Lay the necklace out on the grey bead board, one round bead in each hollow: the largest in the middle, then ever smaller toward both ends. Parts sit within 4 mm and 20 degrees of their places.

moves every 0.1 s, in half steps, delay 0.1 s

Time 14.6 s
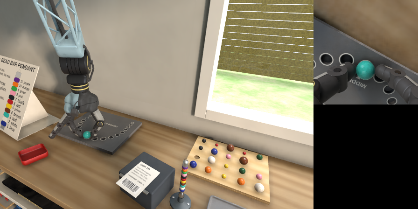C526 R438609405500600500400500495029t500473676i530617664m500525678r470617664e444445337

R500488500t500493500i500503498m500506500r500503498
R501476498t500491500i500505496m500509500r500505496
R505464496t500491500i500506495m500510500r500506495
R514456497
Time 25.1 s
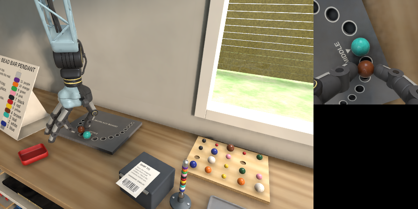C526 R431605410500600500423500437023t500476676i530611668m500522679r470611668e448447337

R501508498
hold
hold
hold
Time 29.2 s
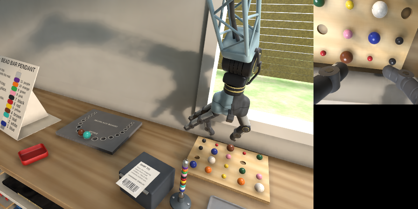C526 R566597393505599515407499536053t500461676i530625657m500537678r470622659e505464306

R533502497501508498500
R514500500
hold
hold
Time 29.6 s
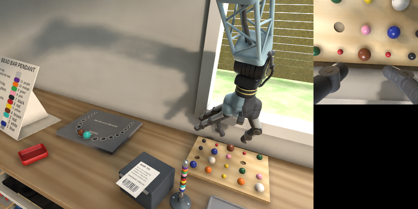C526 R576598392507599516410499543053t500461676i530625657m500537678r470624657e508468305

hold
R501514503t500502500m500498500
R501526503t500505500m500495500e498516511
R501538503m500495500
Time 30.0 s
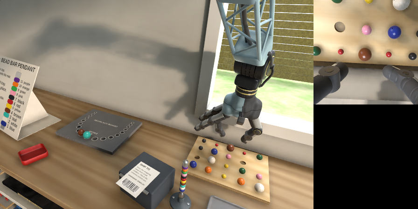C526 R576598392507598516410500543052t500461676i530625657m500536678r470624657e508468306

R499540502t500505500m500495500
R501538498t500505500m500495500
R503532499t500505500m500495500
R500522500t500505500m500495500
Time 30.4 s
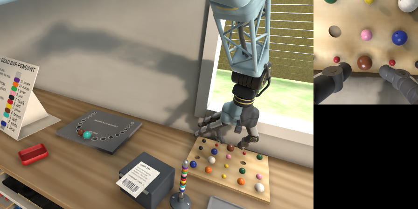C526 R576606392507599516410500543041t500467676i530625657m500530678r470624657e508473308

R499512502t500505500m500495500
Rt500505500m500495500
Rt500505500m500495500
Rt500505500m500495500
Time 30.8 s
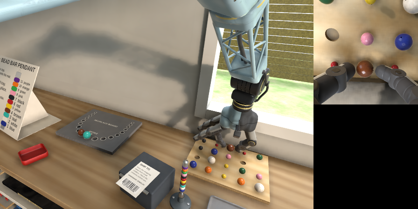C526 R576610392507598516410500543029t500472676i530625657m500524678r470624657e509476308

Rt500501500m500495500
Rt500501500m500498499
Rt500503499i500496504m500495498r500496504
R500496500i500493506m500496498r500493506
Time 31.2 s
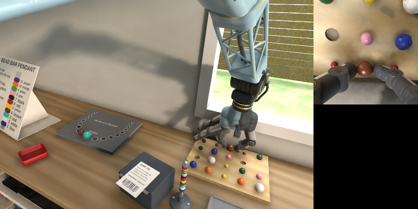C526 R576610392507598516410500543024t500474676i530625657m500522679r470624657e509475308

R500490500t500504499i500493506m500495499r500493506
R500478500
R500470500i500495504r500495503
R500464500r500496503
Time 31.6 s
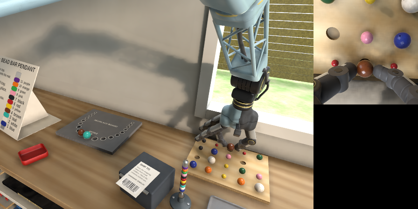C526 R576608392507598516410500543023t500475676i530618663m500521678r470618663e509474308

R499464497m500495498r500495503
R501468498r500496503
R500472500
R500484500
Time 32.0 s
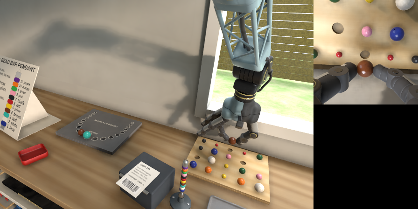C526 R576600392507598516410500543023t500475676i530614666m500521678r470612667e508469307

hold
hold
hold
R487498502500502500500
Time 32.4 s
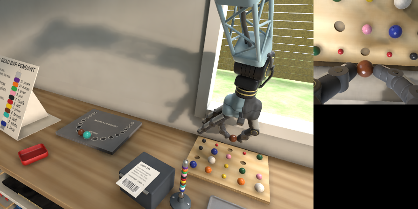C526 R576599392507598516410500543023t500475676i530614666m500521678r470611668e507468306

R473496502500506500500
R455492505497510501500
R440490505497514501500
R425492508497516501500
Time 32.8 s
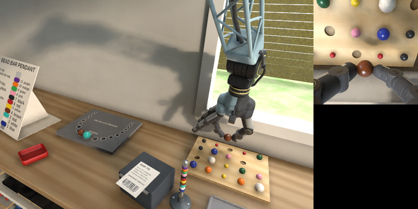C526 R570598393508599515412500547023t500475676i530614666m500521678r470611668e504465308

R414490506496518502500
R403490508496520502500
R396492508495522504500
R390496510495522504500
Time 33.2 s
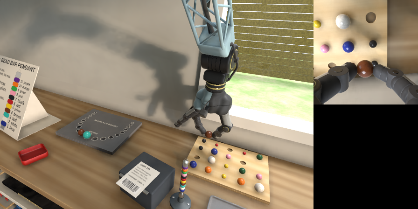C526 R551596394509599512419500559023t500475676i530614666m500521678r470611668e494455312

R390498510495522504500
R390502510495524504500
R391502508495524504500e426472536
R389504509496522502500
